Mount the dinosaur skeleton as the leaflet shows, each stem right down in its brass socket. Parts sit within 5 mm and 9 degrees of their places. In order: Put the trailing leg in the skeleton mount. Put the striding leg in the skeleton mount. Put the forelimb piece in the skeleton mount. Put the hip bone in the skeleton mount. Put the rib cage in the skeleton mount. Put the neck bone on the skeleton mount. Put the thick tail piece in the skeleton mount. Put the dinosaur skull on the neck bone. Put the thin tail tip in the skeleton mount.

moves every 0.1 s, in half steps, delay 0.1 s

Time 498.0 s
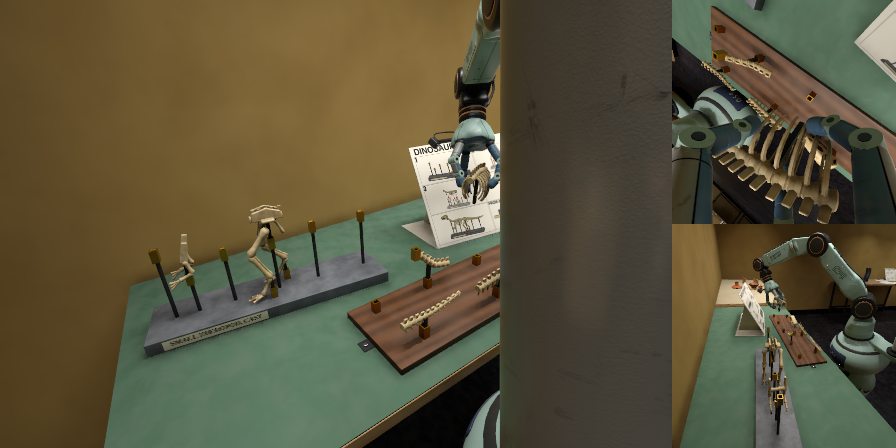C522 R566547419496585448578535551057t500464646i529518646m466519647e560465371

R397456475498440499500
R397460475497440500500
R397462475499442502500i493498499
R396466474499442502500
R394468472498442499500
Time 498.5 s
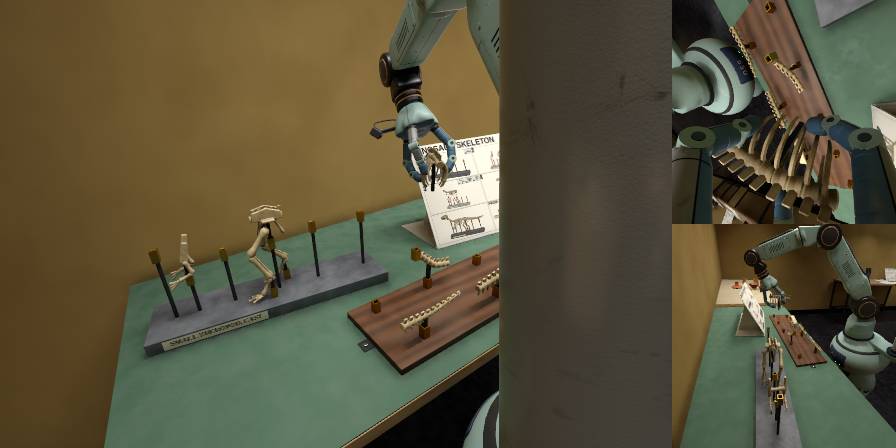C522 R542537413522585452543536583057t500465646i529518646m466519647e543459361

R394470472498442499500
R395474471497442500500
R394476470499442502500
R394478470500442500500
R394482470500442500500
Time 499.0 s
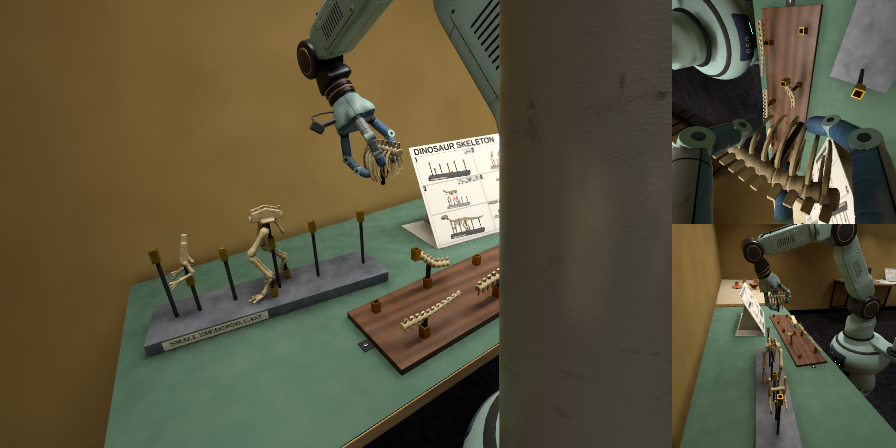C522 R511529405547584473487536592057t500465646i529518646m466519647e529457352

R392486468498440499500
R395488468498442499500
R395492468499442502500
R396498469499442502500i492498498
R395502468500442500500
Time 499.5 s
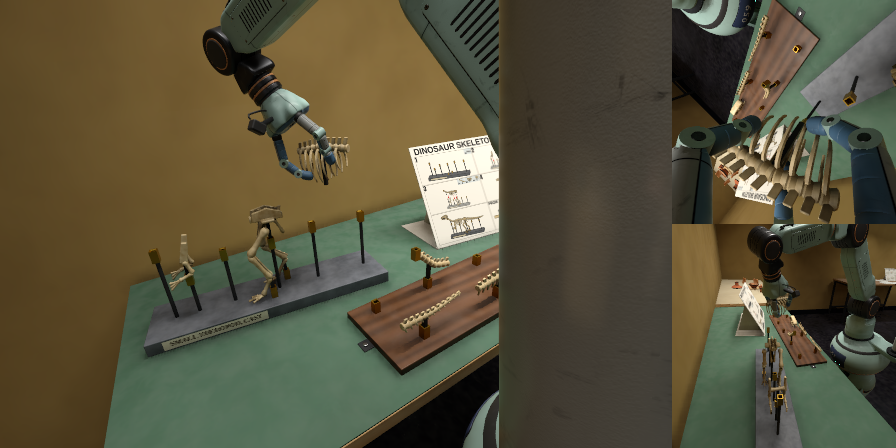C522 R483526397555584502440537571057t500465646i529518646m466519647e516459344

R395506468500442500500
R396512469500442500500
R398518470500446500500
R400528471500454500500
R404538472500462500500
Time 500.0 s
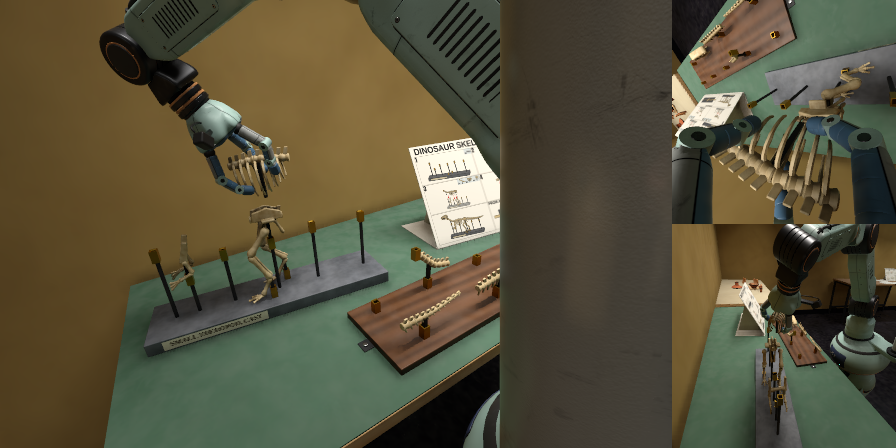C522 R454530389547583528413538532057t500465646i529518646m466519647e503465337

R416550476499470502500
R431558482499480502500
R454560489500488500500
R475556494502494501500
R490544497
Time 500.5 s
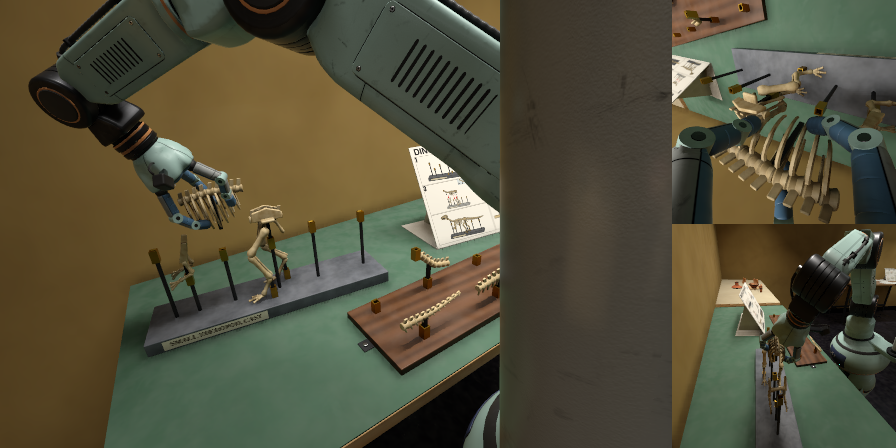C522 R438543385542583536409539516057t500465646i529518646m466519647e492475335

R498530499
R500514500499500502500
hold
Rt499508498i492499498
hold
